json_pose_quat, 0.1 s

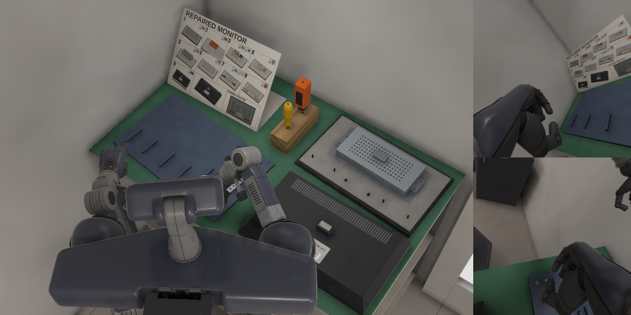R 430 9 68, 0 1 -100, -18 98 0, 6, tips 18 32 107, 18 62 108, 6 44 74, -10 40 66, -21 39 60. L 498 268 210, 57 1 -82, -82 0 -57, 6, tips 17 -32 107, 18 -62 108, 6 -43 74, -10 -40 66, -21 -39 59. Base. Camera -524 -190 1643, 59 7 -81, 5 -100 -5
{"right": {"position": [0.430, 0.009, 0.068], "rotation": [0.002, -0.092, 0.996, 0.003], "gripper": 0.006, "thumb": [0.018, 0.032, 0.107], "index": [0.018, 0.062, 0.108], "middle": [0.006, 0.044, 0.074], "ring": [-0.010, 0.040, 0.066], "little": [-0.021, 0.039, 0.060]}, "left": {"position": [0.498, 0.268, 0.210], "rotation": [0.214, -0.676, 0.673, -0.211], "gripper": 0.006, "thumb": [0.017, -0.032, 0.107], "index": [0.018, -0.062, 0.108], "middle": [0.006, -0.043, 0.074], "ring": [-0.010, -0.040, 0.066], "little": [-0.021, -0.039, 0.059]}, "base": [0.000, 0.000, 0.000]}

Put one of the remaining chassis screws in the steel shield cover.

{"right": {"position": [0.432, 0.011, 0.067], "rotation": [0.001, -0.093, 0.996, 0.000], "ring": [-0.010, 0.040, 0.065], "little": [-0.021, 0.038, 0.059]}, "left": {"position": [0.500, 0.271, 0.209], "rotation": [0.213, -0.676, 0.673, -0.212]}}
